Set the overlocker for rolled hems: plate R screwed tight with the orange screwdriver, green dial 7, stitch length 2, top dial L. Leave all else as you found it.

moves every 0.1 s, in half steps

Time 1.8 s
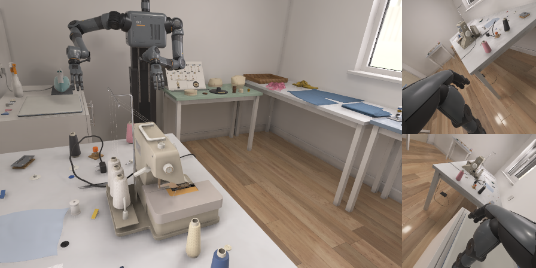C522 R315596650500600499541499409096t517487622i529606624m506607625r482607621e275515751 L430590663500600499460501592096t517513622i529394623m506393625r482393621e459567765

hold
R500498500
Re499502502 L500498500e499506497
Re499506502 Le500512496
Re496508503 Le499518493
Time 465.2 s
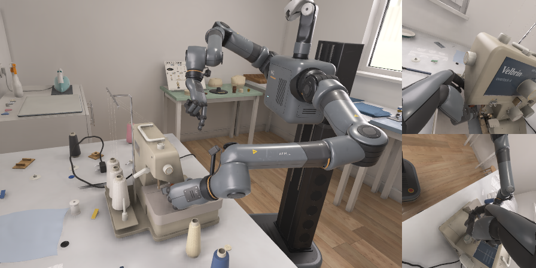C522 R493576476458590506553530421000t535577595i530610621m506540565r487538560e522505574 L487611411470553579587481546014t516476623i525435625m506455564r486458556e609563402

Lt500499500m500501507r500502506
Lt500499500m500501507r500502507
Lm500500506r500501506
Lm500500504r500500504
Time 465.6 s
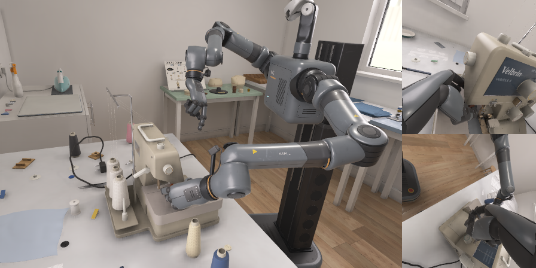C522 R493576476458590506553530421000t535577595i530610621m506540565r487538560e522505574 L487611411470553579587481546014t517475623i525432625m506457571r487460564e609563402

L500498500m500500503
L500498500500498500500r500500501
Lr500500501
hold
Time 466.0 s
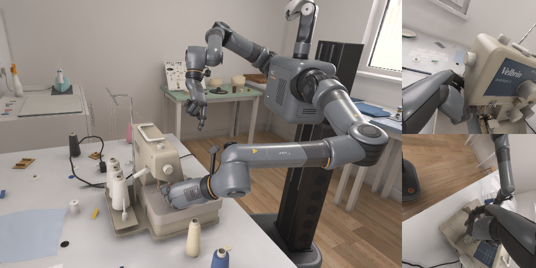C522 R493576476458590506553530421000t535577595i530610621m506540565r487538560e522505574 L486611411469553579586481547014t517475623i525432625m506457574r487460566e609563402

hold
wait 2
L502500501499490502500t500503500i500497500
L502500501501478503500
L502500501504474502500t500502500
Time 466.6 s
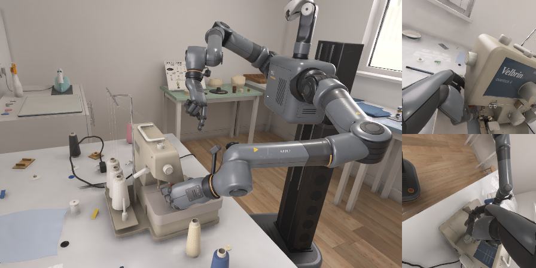C522 R493576476458590506553530421000t535577595i530610621m506540565r487538560e522505574 L486611410463553576583481553017t517477623i526430625m506457574r487460567e611560401

L502502496504472502500
L504502497501474503500e502450492
L504500502501480503500e512488499
L503498508504484502500e522526506
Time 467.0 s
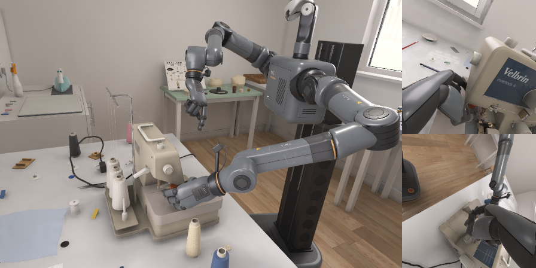C522 R493576476458590506553530421000t535577595i530610621m506540565r487538560e522505574 L486611410449552569572482567018t517478623i526429625m506457574r487460567e613551400

L502500510502484501500
L502500505500484500500
L504500500500478500500
L504498500499470502500
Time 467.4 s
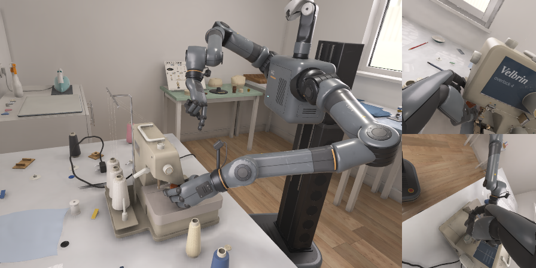C522 R493576476458590506553530421000t535577595i530610621m506540565r487538560e522505574 L487611411441551562563481575018t517478623i526429625m506457574r487460567e620566404

L503498499499476502500
hold
L500500500500498500500
L500502500
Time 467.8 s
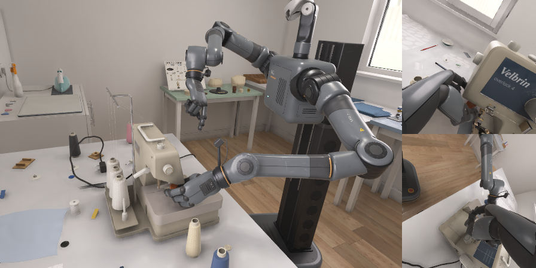C522 R493576476458590506553530421000t535577595i530610621m506540565r487538560e522505574 L487610410434551555555482582018t517478623i526429625m506457574r487460567e622577410

hold
hold
hold
Le501514507
Le501534521
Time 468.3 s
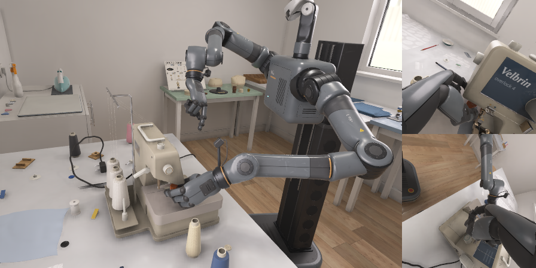C522 R493576476458590506553530421000t535577595i530610621m506540565r487538560e522505574 L487610410434551555555482582018t517478623i526429625m506457574r487460567e623578410

Le499546529
Le497552534
L499500502e494554539
L501500503500498500500t500496500i499504500e493552543
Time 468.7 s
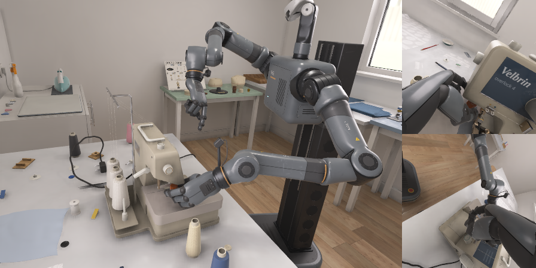C522 R493576476458590506553530421000t535577595i530610621m506540565r487538560e522505574 L487610410434551555555482582018t517478623i526429625m506457574r487460567e622589417

L503500504500490500500t500495500i499506500e495548547
L505500504500482500500t500495500
L503498504500480500500t500496500i499506500
L501500503500484500500t500497500i499506500
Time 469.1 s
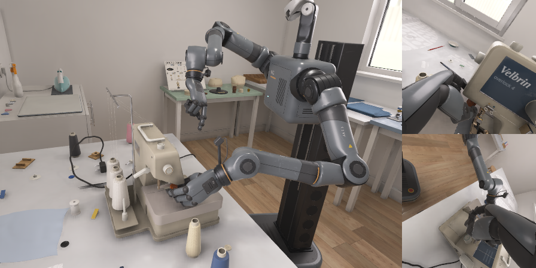C522 R493576476458590506553530421000t535577595i530610621m506540565r487538560e522505574 L487610411429551548546482587010t517472623i525436625m506457574r487460567e621598427

Lt500497500i499506500
L500500500i500504498
Lt501492498i499507497m500500498r500500498
Lt502487496i499511495m500500497r500500497
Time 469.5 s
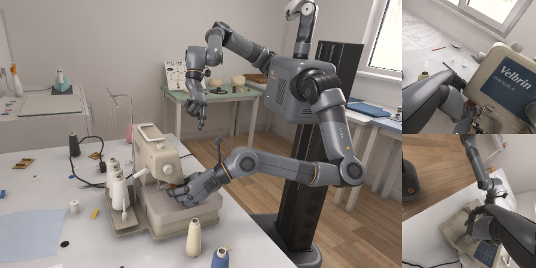C522 R493576476458590506553530421000t535577595i530610621m506540565r487538560e522505574 L487611411427551546543482588008t516472624i525439625m506457574r487460566e621599428

Lt502486496i499511496m500500497
L500502500500502500500i499513496m500500497r500500497
L498502499500512500500m500500497r500500497
L497504496500522500500m500500497r500500497
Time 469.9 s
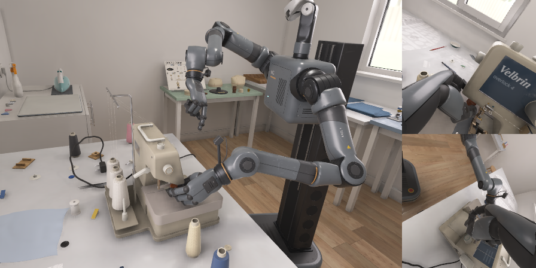C522 R494576477458590506553530421000t535577595i530610621m506540565r487538560e522505574 L487611411429551549546482587006t516470623i525439625m506457570r487460562e621598427

L495504496500530500500m500500497r500500497
L495504496500534500500
L495504497501534498500m500500497r500499497
L495504497501532498500
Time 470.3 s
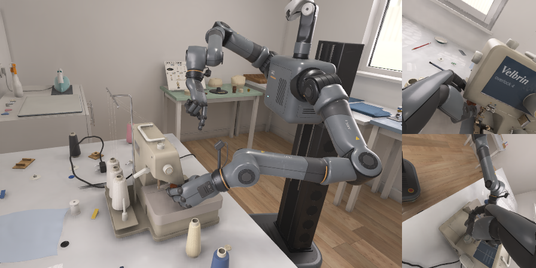C522 R494576476458590506553530421000t535577595i530610621m506540565r487538560e522505574 L487611411442550564565482574006t516471623i525439625m506456567r487459559e621585414

L495504497500530500500
L497502496500526500500m500499498r500499499e477456469
L498502499501516498500
hold
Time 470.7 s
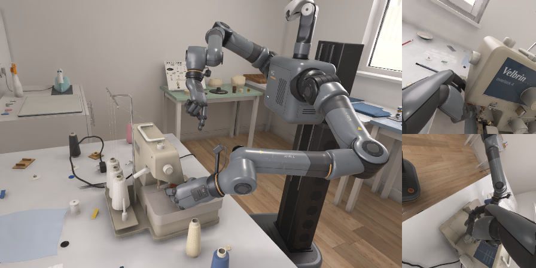C522 R494576476458590506553530421000t535577595i530610621m506540565r487538560e522505574 L486611410454550573577481561007t516471623i525439625m506456564r487458557e617575408

hold
hold
hold
L497504501498508499500
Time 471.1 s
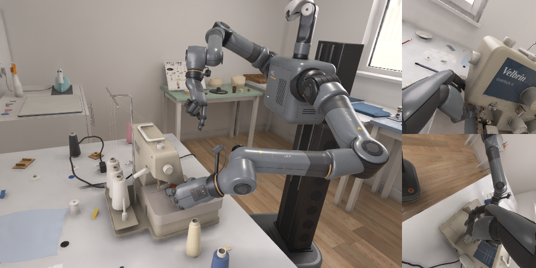C522 R494576476458590506553530421000t535577595i530610621m506540565r487538560e522505574 L487611410454550573577481561007t516471623i525439625m506455564r487458557e617575407

L496504500500518500500
L496504500500522500500
L496504500500524500500
L496504500500524500500
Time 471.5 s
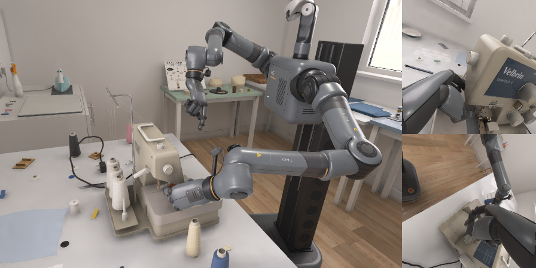C522 R494576476458590506553530421000t535577595i530610621m506540565r487538560e522505574 L486611410465550579585482549007t516471623i525439625m506455564r487458557e611577408

L496504500500520500500
L497502501500512500500
hold
hold
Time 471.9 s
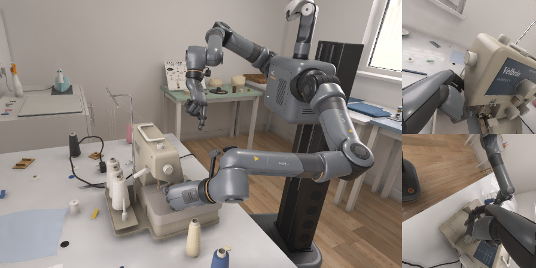C522 R494576477458590506553530421000t535577595i530610621m506540565r487538560e522505574 L486611411472550582589482541007t516471623i525440625m506455564r487458557e608578408

hold
L498504499499502497500
hold
hold
